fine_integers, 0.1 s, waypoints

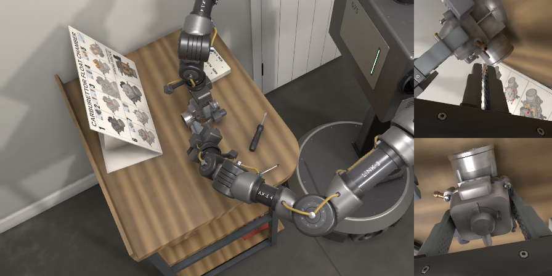R 573 -127 860, 0 0 -100, 23 -97 0, 72. L 610 -48 868, 9 -93 -35, 73 30 -61, 5. Base. Camera 623 654 1989, -3 -50 -86, -96 26 -12
57281,-12681,85975,31166,3694,-50,7197,60971,-4818,86767,8306,20656,-13692,544,0,0,0

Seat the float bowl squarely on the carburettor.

57281,-12679,85975,31202,3770,-54,6209,60949,-4788,86679,8354,20636,-13655,772,0,2,0
